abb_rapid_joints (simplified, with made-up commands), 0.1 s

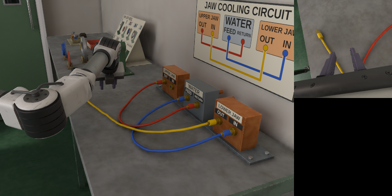R joints 40 88 -80 111 -71 67 -28, 674 251 960, -7 60 -80, 99 11 0, 36. Torso joints 600. Base. Camera 693 -759 1334, 12 91 -39, 99 -14 -1
MoveAbsJ [40.2,88.2,-80.0,110.6,-71.4,66.6,-27.7], v10, fine, tool0;
g_MoveTo 36.4;
Set_torso [599.6];
Set_base [0.0,0.0,0.0];

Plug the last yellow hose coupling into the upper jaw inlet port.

MoveAbsJ [35.1,87.5,-79.9,110.5,-69.5,68.4,-32.2], v300, fine, tool0;
